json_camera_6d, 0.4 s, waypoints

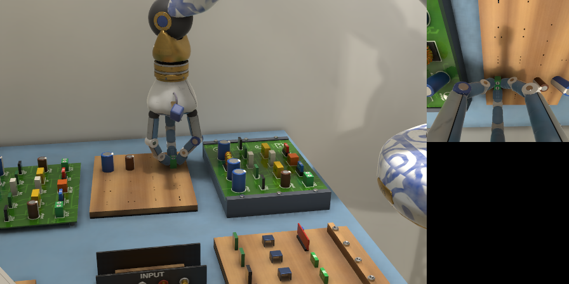R -74 26 1055, -1 93 38, -93 -15 33, 9, tips 0 -13 145, 10 7 146, -10 5 145. Base. Camera 455, 1 -93 -38
{"arm": {"position": [-0.074, 0.026, 1.055], "rotation": [-0.357, 0.349, -0.867, -0.934, -0.147, 0.326], "gripper": 0.009, "thumb": [0.000, -0.013, 0.145], "index": [0.010, 0.007, 0.146], "middle": [-0.010, 0.005, 0.145]}, "base": [0.000, 0.000, 0.000]}

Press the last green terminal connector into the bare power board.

{"arm": {"position": [-0.074, 0.026, 1.055], "rotation": [-0.357, 0.349, -0.867, -0.934, -0.148, 0.325], "gripper": 0.000, "thumb": [0.000, 0.000, 0.139], "index": [-0.006, -0.004, 0.135], "middle": [0.004, -0.002, 0.136]}, "base": [0.000, 0.000, 0.000]}
